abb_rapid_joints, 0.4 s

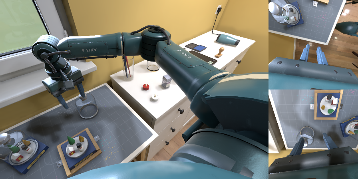R joints 89 21 -88 86 -91 91 -130, 493 -61 167, 0 0 -100, -26 97 0, 65. L joints 126 64 -124 129 -79 80 -29, 346 256 197, 0 0 -100, -100 -3 0, 26. Torso joints 358. Base. Camera 94 -50 530, 57 -44 -69, -61 -79 0
T_ROB_R: MoveAbsJ [88.9,21.3,-88.3,85.7,-90.9,91.3,-130.5], vmax, fine, tool0;
T_ROB_R: g_MoveTo 64.7;
T_ROB_L: MoveAbsJ [126.0,64.1,-123.9,129.0,-78.8,80.1,-28.6], vmax, fine, tool0;
T_ROB_L: g_MoveTo 25.8;
Set_torso [358.3];
Set_base [0.0,0.0,0.0];

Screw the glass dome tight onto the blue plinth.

T_ROB_R: MoveAbsJ [89.9,22.8,-87.9,76.3,-90.9,92.0,-138.0], vmax, fine, tool0;
